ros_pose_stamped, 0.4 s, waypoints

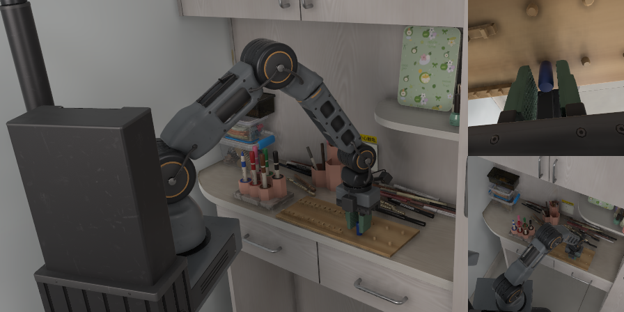R 397 -331 38, 0 0 -100, -38 -92 0, 25. Base. Camera -865 -592 776, 84 39 -38, 37 -92 -11
pose: {position: {x: 0.3975, y: -0.3308, z: 0.0384}, orientation: {x: 0.981, y: -0.196, z: 0.001, w: 0.000}}
gripper: {position: 0.0246}
base: {forward: 0.0000, left: 0.0000, turn_left: 0.000}

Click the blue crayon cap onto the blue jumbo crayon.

pose: {position: {x: 0.3976, y: -0.3310, z: 0.0266}, orientation: {x: 0.981, y: -0.196, z: 0.001, w: 0.001}}
gripper: {position: 0.0000}
base: {forward: 0.0002, left: 0.0000, turn_left: 0.000}
